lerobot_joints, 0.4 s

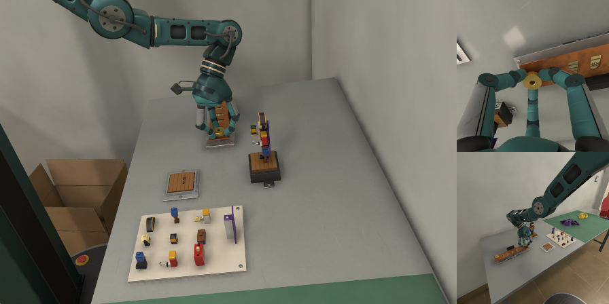R joints -14 35 39 -18 -110 -28, 482 66 41, 0 0 -100, 75 66 0, 24, tips 0 -20 152, 17 10 152, -18 11 152. Torso joints 751. Base. Camera 505 -852 622, -1 81 -58, 99 -8 -12
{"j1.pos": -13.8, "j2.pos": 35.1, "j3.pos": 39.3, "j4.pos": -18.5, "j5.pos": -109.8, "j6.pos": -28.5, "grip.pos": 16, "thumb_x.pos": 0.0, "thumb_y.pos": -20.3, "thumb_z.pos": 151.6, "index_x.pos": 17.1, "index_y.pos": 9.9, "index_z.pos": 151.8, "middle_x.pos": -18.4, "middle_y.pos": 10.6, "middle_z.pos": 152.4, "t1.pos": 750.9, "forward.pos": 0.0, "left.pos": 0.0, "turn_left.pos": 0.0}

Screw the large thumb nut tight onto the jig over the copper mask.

{"j1.pos": -5.5, "j2.pos": 36.1, "j3.pos": 37.8, "j4.pos": 13.4, "j5.pos": -111.3, "j6.pos": 19.8, "grip.pos": 7, "thumb_x.pos": 0.0, "thumb_y.pos": -4.8, "thumb_z.pos": 143.9, "index_x.pos": -1.5, "index_y.pos": -0.7, "index_z.pos": 141.2, "middle_x.pos": 4.5, "middle_y.pos": -2.3, "middle_z.pos": 139.4, "t1.pos": 751.0, "forward.pos": 0.0, "left.pos": 0.0, "turn_left.pos": 0.0}
